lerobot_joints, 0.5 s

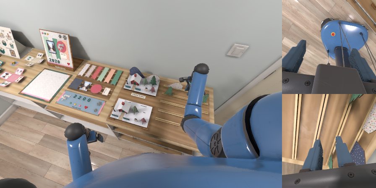R joints 31 21 90 0 -112 63, 490 -457 185, 0 0 -100, 100 -6 0, 30. L joints 5 -20 132 0 -112 -4, 299 232 156, 0 -1 -100, 0 -100 1, 94. Torso joints 786. Base. Camera 98 -16 898, 53 -12 -84, -22 -98 0
{"right_j1.pos": 30.5, "right_j2.pos": 21.5, "right_j3.pos": 90.0, "right_j4.pos": 0.2, "right_j5.pos": -111.6, "right_j6.pos": 63.2, "right_grip.pos": 32, "left_j1.pos": 4.5, "left_j2.pos": -20.0, "left_j3.pos": 131.6, "left_j4.pos": 0.4, "left_j5.pos": -111.7, "left_j6.pos": -4.4, "left_grip.pos": 100, "t1.pos": 786.0, "forward.pos": 0.0, "left.pos": 0.0, "turn_left.pos": 0.0}

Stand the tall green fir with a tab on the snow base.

{"right_j1.pos": 42.5, "right_j2.pos": 30.8, "right_j3.pos": 75.0, "right_j4.pos": 0.3, "right_j5.pos": -106.0, "right_j6.pos": 70.0, "right_grip.pos": 32, "left_j1.pos": 4.5, "left_j2.pos": -20.0, "left_j3.pos": 131.6, "left_j4.pos": 0.3, "left_j5.pos": -111.7, "left_j6.pos": -4.4, "left_grip.pos": 100, "t1.pos": 786.0, "forward.pos": 0.0, "left.pos": 0.0, "turn_left.pos": 0.0}
